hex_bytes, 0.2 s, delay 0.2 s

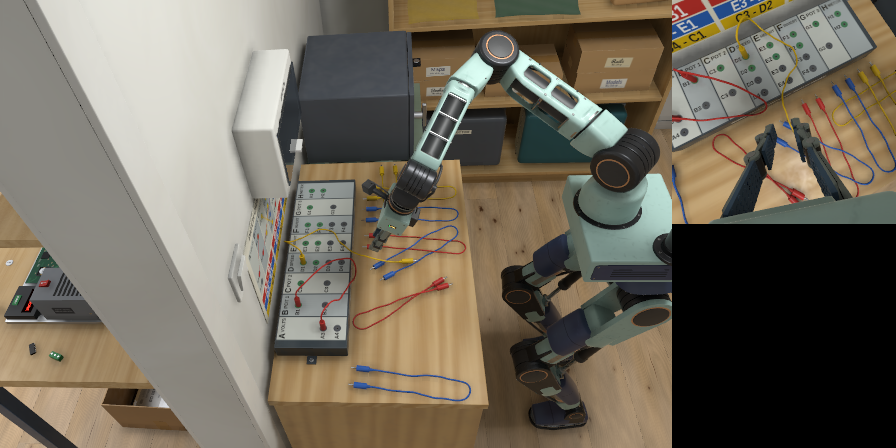R -3 1103 896, -31 93 21, 29 -12 95, 28. Base. Camera 2005, -7 75 65, 100 10 0

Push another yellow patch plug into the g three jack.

62487F8857E45A86E9CC8800800800
